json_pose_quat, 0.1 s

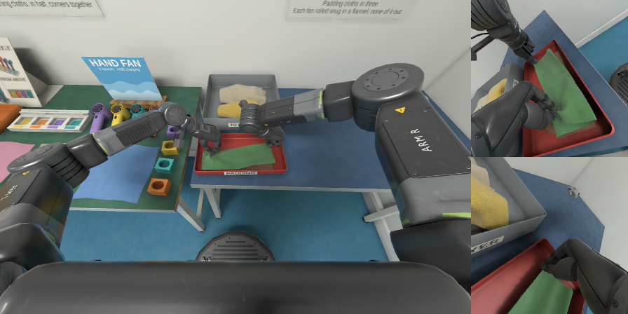R 510 -138 819, 0 0 -100, 37 -93 0, 0, tips 15 48 124, 25 49 125, 6 48 125, -11 43 56, -22 42 51. L 475 95 821, 0 0 -100, -14 99 0, 0, tips 15 -39 124, 23 -50 125, 6 -47 126, -10 -43 56, -22 -42 51. Base. Head 0 55. Camera 82 1 1378, 54 0 -84, 0 -100 0
{"right": {"position": [0.510, -0.138, 0.819], "rotation": [0.000, 0.982, 0.190, -0.001], "gripper": 0.000, "thumb": [0.015, 0.048, 0.124], "index": [0.025, 0.049, 0.125], "middle": [0.006, 0.048, 0.125], "ring": [-0.011, 0.043, 0.056], "little": [-0.022, 0.042, 0.051]}, "left": {"position": [0.475, 0.095, 0.821], "rotation": [0.001, 0.068, -0.998, -0.002], "gripper": 0.000, "thumb": [0.015, -0.039, 0.124], "index": [0.023, -0.050, 0.125], "middle": [0.006, -0.047, 0.126], "ring": [-0.010, -0.043, 0.056], "little": [-0.022, -0.042, 0.051]}, "base": [0.000, 0.000, 0.000], "head": [0.001, 0.960]}

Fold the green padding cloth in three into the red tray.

{"right": {"position": [0.510, -0.139, 0.819], "rotation": [-0.002, 0.982, 0.190, 0.001], "thumb": [0.020, 0.082, 0.105], "index": [0.018, 0.031, 0.116], "middle": [0.004, 0.032, 0.115], "little": [-0.021, 0.041, 0.051]}, "left": {"position": [0.479, 0.094, 0.821], "rotation": [0.002, 0.072, -0.997, 0.001], "thumb": [0.020, -0.072, 0.106], "index": [0.019, -0.032, 0.117], "middle": [0.004, -0.030, 0.114], "little": [-0.021, -0.041, 0.052]}, "head": [0.001, 0.957]}
